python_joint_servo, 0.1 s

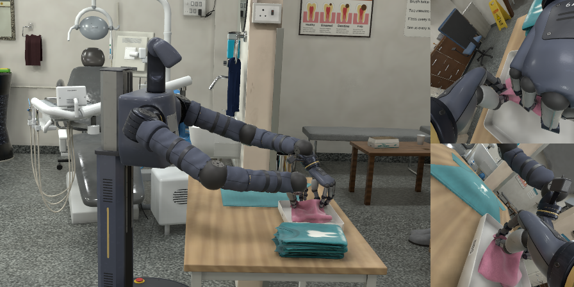R joints 67 25 -78 63 -46 54 87, 595 7 60, 11 46 -88, -19 88 44, 0, tips 15 34 124, 21 48 125, 9 51 126, -13 47 122, -28 49 109. L joints 69 17 -71 63 60 -53 11, 696 32 57, 2 -2 -100, -83 55 -3, 0, tips 14 -35 124, 22 -51 126, 5 -49 126, -13 -47 122, -28 -49 109. Torso joints 556. Base. Camera 696 -2019 705, -19 96 -21, 98 21 3
right.servo_j([1.162, 0.430, -1.363, 1.103, -0.805, 0.949, 1.524])
right.gripper.move(0.000)
right.move_thumb(0.015, 0.034, 0.124)
right.move_index(0.021, 0.048, 0.125)
right.move_middle(0.009, 0.051, 0.126)
right.move_ring(-0.013, 0.047, 0.122)
right.move_little(-0.028, 0.049, 0.109)
left.servo_j([1.203, 0.296, -1.237, 1.107, 1.039, -0.934, 0.197])
left.gripper.move(0.000)
left.move_thumb(0.014, -0.035, 0.124)
left.move_index(0.022, -0.051, 0.126)
left.move_middle(0.005, -0.049, 0.126)
left.move_ring(-0.013, -0.047, 0.122)
left.move_little(-0.028, -0.049, 0.109)
torso.move(0.556)
base.move(0.000, 0.000, 0.000)

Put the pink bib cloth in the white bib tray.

right.servo_j([1.157, 0.418, -1.366, 1.097, -0.808, 0.941, 1.522])
right.move_thumb(0.019, 0.071, 0.106)
right.move_index(0.018, 0.028, 0.115)
right.move_middle(0.005, 0.040, 0.119)
right.move_little(-0.028, 0.050, 0.109)
left.servo_j([1.193, 0.309, -1.236, 1.119, 1.037, -0.929, 0.197])
left.move_thumb(0.020, -0.073, 0.105)
left.move_index(0.019, -0.030, 0.115)
left.move_middle(0.005, -0.036, 0.119)
left.move_ring(-0.013, -0.048, 0.122)
